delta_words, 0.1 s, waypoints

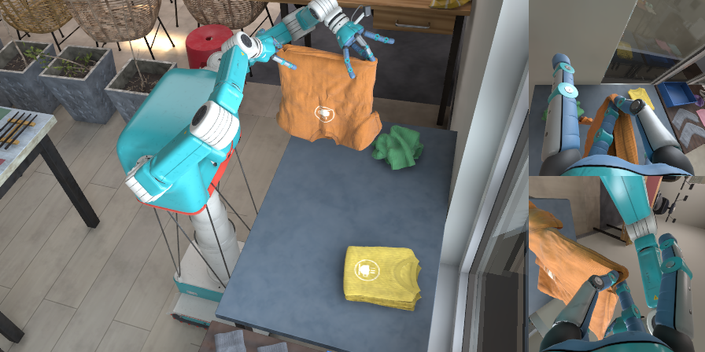R -63 886 1333, 48 53 70, 66 -74 10, 0, tips 0 -5 125, 75 0 122, 0 5 128, -85 0 117. L 212 886 1228, 60 52 -61, 10 -80 -59, 0, tips 0 4 124, 81 0 120, 0 -4 127, -75 0 122. Base. Camera 1369, -9 74 67, 99 12 0

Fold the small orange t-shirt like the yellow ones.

R right 3 down 2 near 2 tipaway 0t500535469i500500500m500448447r500500500 L right 5 down 3 near 3 tipaway 0t500467470i504500497m500550448r499500500 B499500500
